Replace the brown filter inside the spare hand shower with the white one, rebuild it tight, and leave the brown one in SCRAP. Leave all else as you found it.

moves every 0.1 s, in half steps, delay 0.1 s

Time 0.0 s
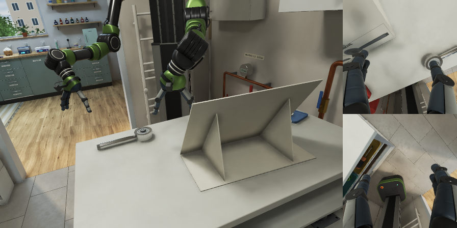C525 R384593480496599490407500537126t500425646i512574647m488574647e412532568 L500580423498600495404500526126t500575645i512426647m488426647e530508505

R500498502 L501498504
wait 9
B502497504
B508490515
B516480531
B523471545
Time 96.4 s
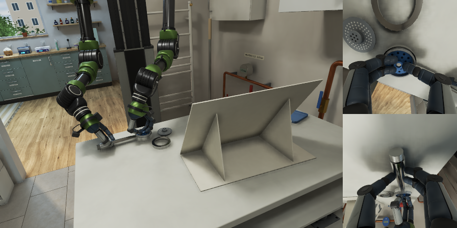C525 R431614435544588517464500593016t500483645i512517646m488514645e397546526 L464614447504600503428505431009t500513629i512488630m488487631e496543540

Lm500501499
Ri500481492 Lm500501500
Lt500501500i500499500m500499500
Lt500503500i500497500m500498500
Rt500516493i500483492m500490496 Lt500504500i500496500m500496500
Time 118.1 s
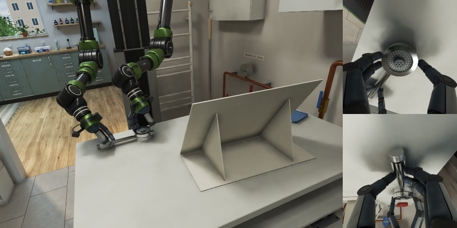C525 R431614435544588517464500593015t500483645i512517646m488514645e397546526 L464610448500600500577500436076t500548645i512455646m488455646e488540536

hold
hold
hold
L499498502500484500500
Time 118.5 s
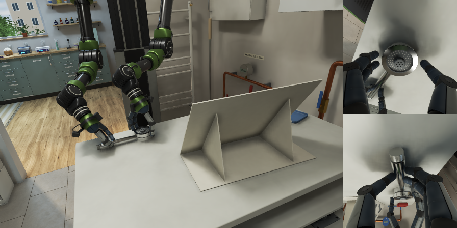C525 R431614435544588517464500593015t500483645i512517646m488514645e397546526 L464610448500600500577500436089t500554645i512447647m488448647e488540536

L497496503500464500500
L498496501500428500500
L499498502500394500500
L500498500500368500500
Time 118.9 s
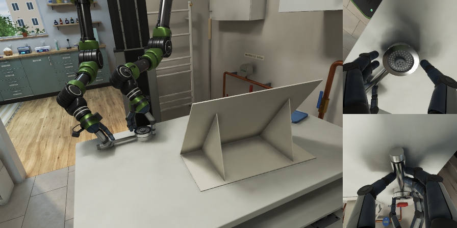C525 R431614435544588517464500593015t500483645i512517646m488514645e397546526 L463610448499600500590500456090t500554645i512447647m488447646e486539533

L502496501501358498500
L504496501502354499500
L503496503502352499500
L505496504502352499500
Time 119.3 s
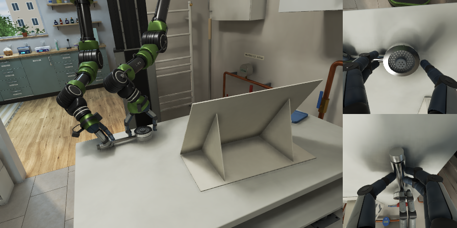C525 R431614435544588517464500593015t500483645i512517646m488514645e397546526 L463610448499600499595501532090t500554645i512447647m488447646e481530520

L503496503502352499500
L505496504502352501500
L505496504502352501500
L505496505502352501500
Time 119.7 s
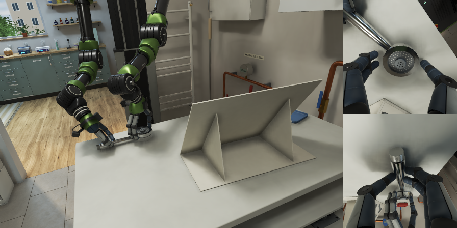C525 R431614435544588517464500593015t500483645i512517646m488514645e397546527 L463610447501600499541501591090t500554645i512447647m488447646e482521508

L503496503501350502500
L503498505501350502500
L501498504501350502500
L501498504499352502500
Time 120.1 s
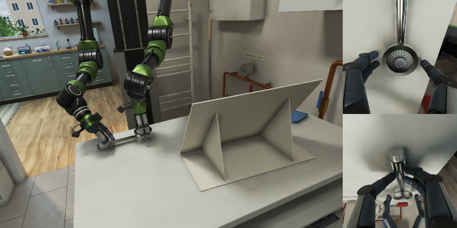C525 R431614435544588517464500593015t500483645i512517646m488514645e397546527 L464610447502600500461501592090t500554645i512447647m488447646e488525510

L501498504499352504500
L501498504497352503500
L501498504497350503500
L499498504497350503500
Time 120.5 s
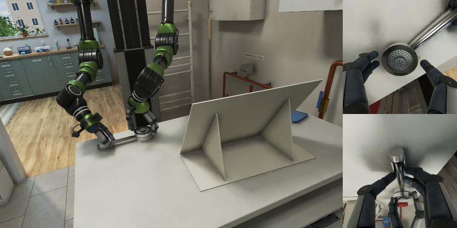C525 R431614435544588517464500593015t500483645i512517646m488514645e397546527 L464610448502600500406502535090t500554645i512447647m488447646e495535523

L499498504497352503500
L499496502497366503500
L499496502495382503500t500496500i500504500m500505500
L498496499496414501500t500488496i500511497m500512496
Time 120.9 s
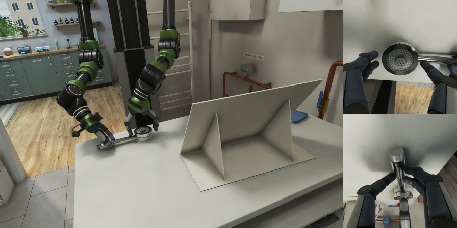C525 R431614435544588517464500593015t500483645i512517646m488514645e397546526 L464610448501600502409501458090t500554645i512447647m488447646e497542537

L498498499496444501500i500511496
L498498499498470501500t500494501i500504501m500505501
Lt500492501i500505502m500506500
L501498502
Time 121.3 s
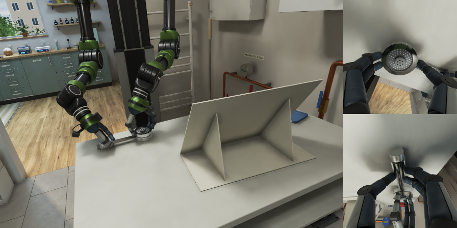C525 R431614435544588517464500593015t500483645i512517646m488514645e397546526 L463609448500600500427500431071t500544644i512455645m488456645e497544543

Lt500492499i500508500m500509499
Lt500490499i500509500m500509499
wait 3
L503500503
hold
hold
L501500502500522500500
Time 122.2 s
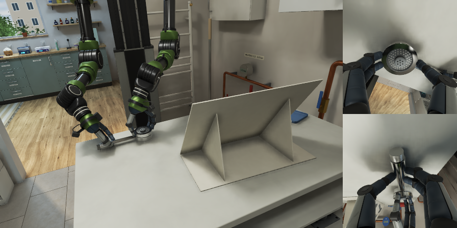C525 R431614435544588517464500593015t500483645i512517646m488514645e397546526 L464609448500600500428500431069t500544644i512457646m488458644e497544544

L501500502500548500500
L503502503501586498500
L504500501500616500500
L502500501500636500500
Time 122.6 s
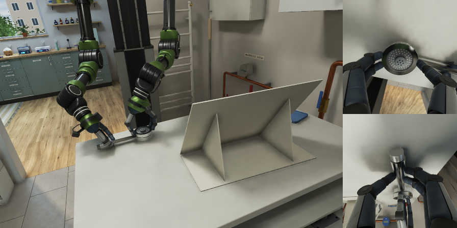C525 R431614435544588517464500593015t500483645i512517646m488514645e397546526 L464610448501600500411501454068t500544644i512458647m488459644e497543541

L502500501501646502500
L500500500501648502500
L500500500501650502500
L498500499504650501500
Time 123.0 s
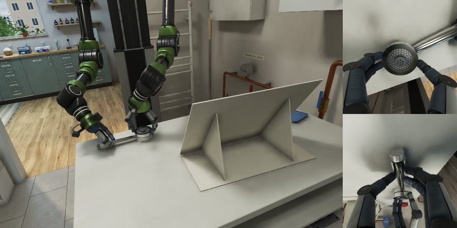C525 R431614435544588517464500593015t500483645i512517646m488514645e397546526 L464610448501600499405502530068t500544644i512458647m488459644e496538528

L498500501504650501500
L497500503504650501500
L497498503504650501500
L497498503502650499500
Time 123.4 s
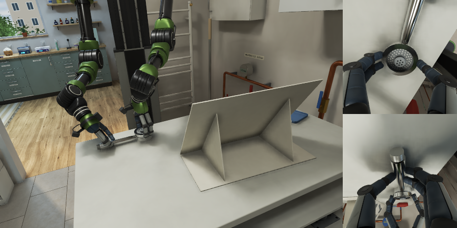C525 R431614435544588517464500593015t500483645i512517646m488514645e397546526 L464610448500600499467501594068t500544644i512458647m488459644e490526511

L496498505502650499500
L496500505502650499500
L496500505502650499500
L496500505502650499500
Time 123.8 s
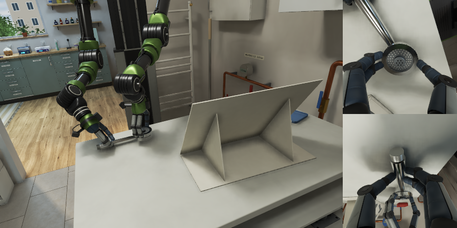C525 R431614435544588517464500593015t500483645i512517646m488514645e397546527 L464610447499600499537501593068t500544644i512458647m488459644e484522508

L496500505501650498500
L498500506501650498500
L498500506499650498500
L500500506499650496500i500506499m500506500
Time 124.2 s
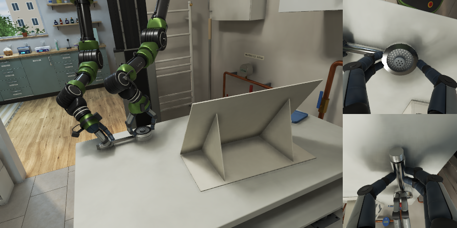C525 R431614435544588517464500593015t500483645i512517646m488514645e397546527 L464610447498600500593501536068t500544644i512458647m488459644e481527515

L500500506499648498500
L500500506499634498500
L503500505499612498500t500492500i500505500m500505500
L503500505497578497500t500497500i500502500m500502500
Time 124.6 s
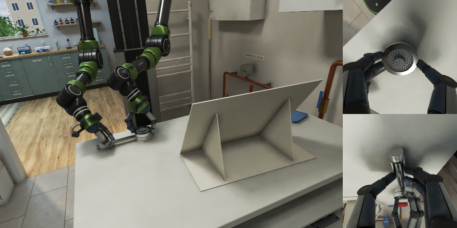C525 R431614435544588517464500593015t500483645i512517646m488514645e397546526 L463610448499600501592501461069t500544644i512457646m488458644e484536529

L503500503498548499500t500501501i500500501m500500501
L501500502498526499500t500503501i500498500m500498502
Lt500504501i500497500m500497502
Lt500504501i500496500m500497501
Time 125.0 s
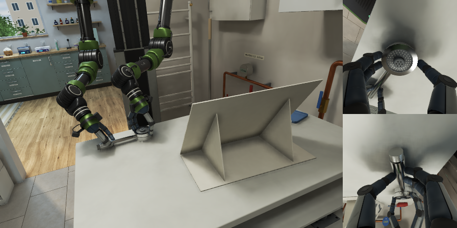C525 R431614435544588517464500593015t500483645i512517646m488514645e397546526 L464610448500600501577500437074t500547645i512455647m488455646e487540536

Lt500508500i500492500m500492500
Rm500486494 Lt500506500i500494500m500493500
Li500496500
L501498502
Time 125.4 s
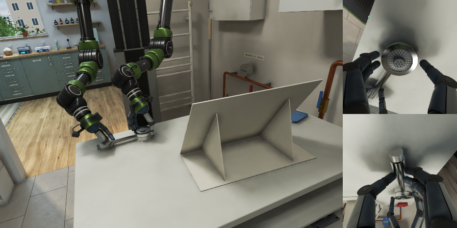C525 R431614435544588517463500593015t500483645i512517646m488514645e397546526 L464610448500600500577500436088t500554645i512448647m488448647e487540536

L501498502500496500500i500499500
L501496502500484500500m500499500
L500496500499466502500
L500496500499428502500
L500498500499394502500
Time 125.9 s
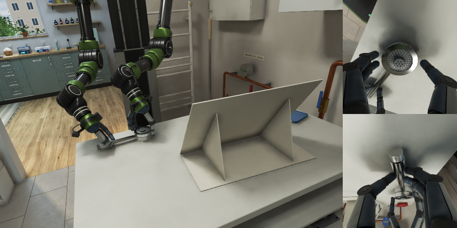C525 R431614435544588517463500593015t500483645i512517646m488514645e397546526 L464610448500600500581500442089t500554645i512448647m488447647e487539535

L502496501500368500500
L502496501501358498500
L504496501501354498500
L503496503502352499500
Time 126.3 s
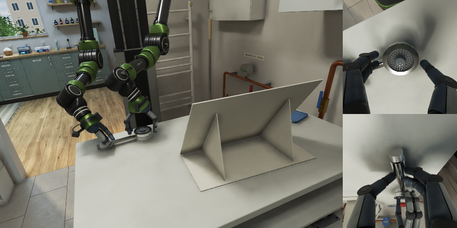C525 R431614435544588517464500593015t500483645i512517646m488514645e397546526 L463610448499600499600501502089t500554645i512448647m488447647e482533524

L505496504502352499500
L505496504502352501500
L505496504502352501500
L505496504504352501500
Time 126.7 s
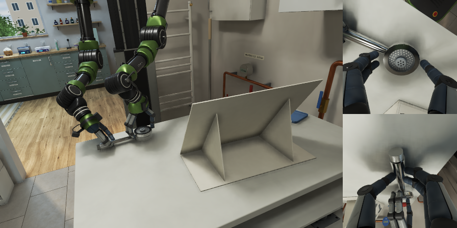C525 R431614435544588517463500593015t500483645i512517646m488514645e397546526 L463610447500600498567501574089t500554645i512448647m488447647e481523511

L503496503503352503500
L503498505501352502500
L503498505501352502500
L503498505501352502500
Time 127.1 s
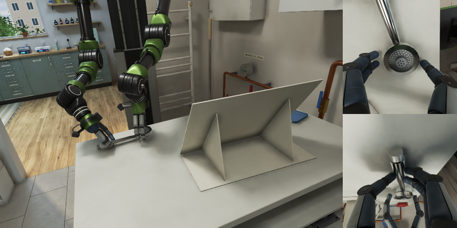C525 R431614435544588517463500593015t500483645i512517646m488514645e397546527 L464610447501600499491501600089t500554645i512448647m488447647e487523509

L501498504501350504500
L501498504499350504500
L501498504499350504500
L499498504499352504500
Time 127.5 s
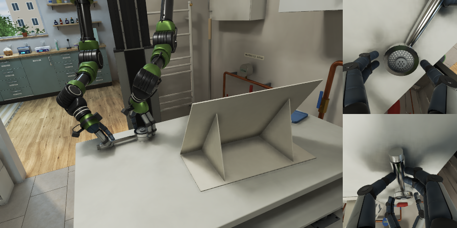C525 R431614435544588517464500593015t500483645i512517646m488514645e397546527 L464610448501600500421501561089t500554645i512448647m488447647e494532519

L499498504499352504500
L499498502498354501500
L499496502498364501500
L499496502496382501500t500495500i500504500m500504500
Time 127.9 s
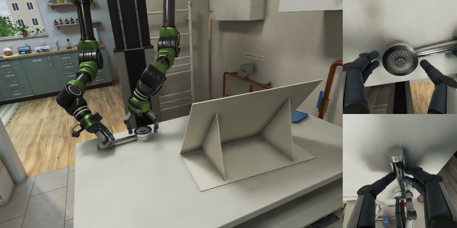C525 R431614435544588517464500593015t500483645i512517646m488514645e397546526 L464610448501600501401501484089t500554645i512448647m488447647e497541534

L498496499495412503500t500488496i500512496m500512496
L498498499495442503500t500496500i500503500m500503500
Lt500497501i500502501m500502501
Rt500516494i500484494m500488495 Lt500497500i500503500m500503500
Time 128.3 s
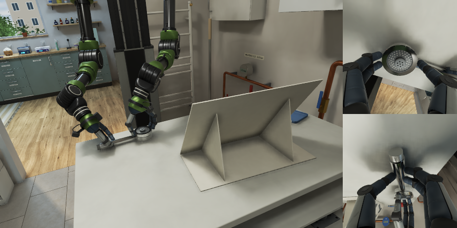C525 R431614435544588517464500593015t500483645i512517646m488514645e397546526 L464610448500600501424500435073t500546644i512455645m488455645e497544543

Rt500518493i500482493m500486494 L501498502t500492499i500508499m500508499
Lt500489498i500510498m500510498
Lt500488498i500510499m500511499
Lt500489498m500510499
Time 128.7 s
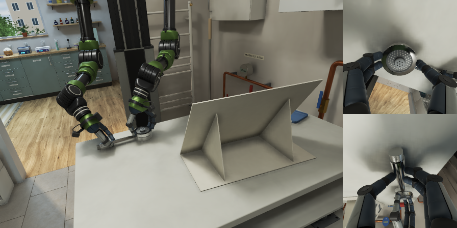C525 R431614435544588517464500593015t500483645i512517646m488514645e397546526 L464610448500600499428499431068t500543643i512457645m488457645e498544544

Li500508499m500509499
Lt500491499
hold
L499496502m500508499
Lt500492499i500507499
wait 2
L501496502500522500500
L501498502501548498500
L501498502501586498500
L500498500500616500500i500506500m500507500
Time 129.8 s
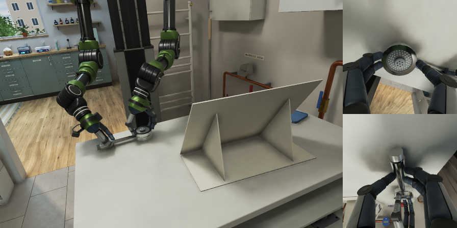C525 R431614435544588517464500593015t500483645i512517646m488514645e397546526 L464609448500600500422500438069t500543643i512458645m488457645e498544543

L500496500500636500500t500492500
L500496500499644502500m500506500
L499496502501648502500
L499496502502648501500
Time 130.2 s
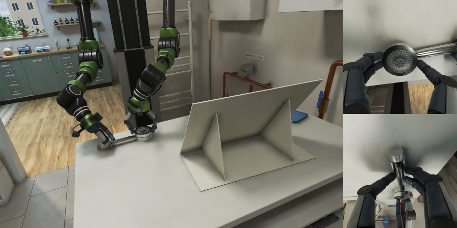C525 R431614435544588517464500593015t500483645i512517646m488514645e397546526 L464610448501600499400501501069t500543643i512458645m488457645e497540532

L499496502502648501500
L499496502502648499500
L499496504502648499500
L499496504502648499500
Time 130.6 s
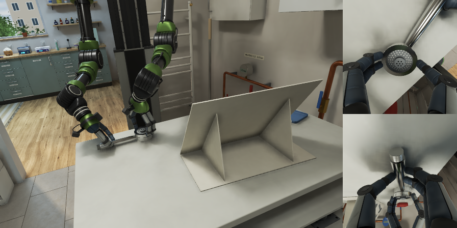C525 R431614435544588517464501593015t500483645i512517646m488513645e397546527 L464610447500600498440501580069t500543644i512458645m488457645e491528514

L501496504502648499500
L501496504501650496500
L501496504501650496500
L499496504501650496500t500491499m500507499
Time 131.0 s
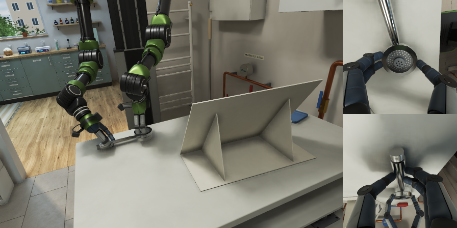C525 R431614435544588517464501593015t500483645i512517646m488513645e397546527 L464610447499600499507501600069t500543644i512458645m488457645e486522508

L499496504499650496500
L499496504499650498500
L501496502499650498500
L501498502499650498500
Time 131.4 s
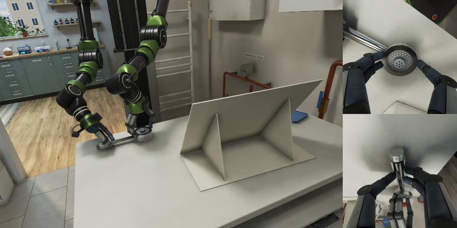C525 R431614435544588517464501593015t500483645i512517646m488514645e397546527 L463610448499600500578501562069t500544643i512458645m488457645e481525513

L501496502497650497500
L501496502497646497500
L502496501494632498500
L502496501494610498500t500493500i500503500m500504500
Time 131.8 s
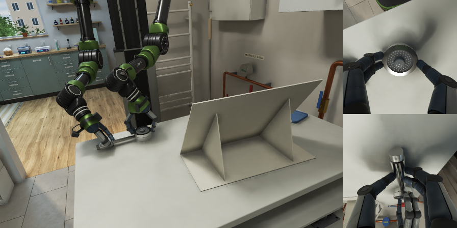C525 R431614435544588517464500593015t500483645i512517646m488514645e397546526 L463610448499600502597501476069t500544643i512458645m488458645e484536529

L502496501496578499500t500498500i500501500m500501500
L502496501496548499500t500501501i500499501m500499501
Lt500502502i500498502m500498502
L500498500498510501500t500503501i500497501m500497501
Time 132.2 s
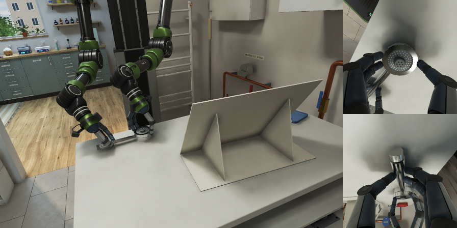C525 R431614435544588517464500593015t500483645i512517646m488514645e397546526 L464610448500600501580500440071t500545644i512457646m488457645e487539535

Lt500504501i500496501m500496501
Lt500508500i500492500m500492500
hold
Lt500504500
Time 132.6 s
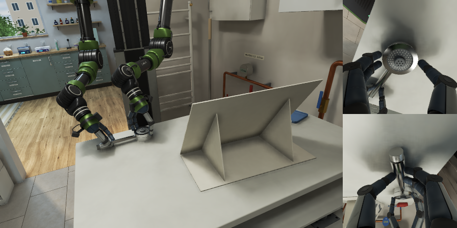C525 R431614435544588517464500593015t500483645i512517646m488514645e397546526 L463609448500600500577500436081t500550645i512452647m488452647e487540536

hold
L501498502500498500500
L501498502500486500500i500499500
L503498503500466500500
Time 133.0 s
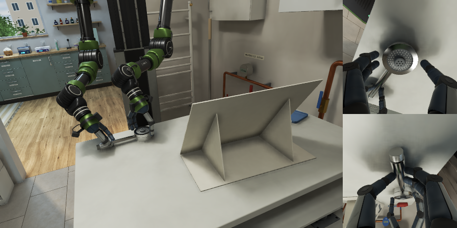C525 R431614435544588517464500593015t500483645i512517646m488514645e397546526 L464609448500600500578500437089t500554645i512448647m488447646e487540536

L501500502500428500500
L501500502500394500500
L502498501501370498500
L502496501501358498500
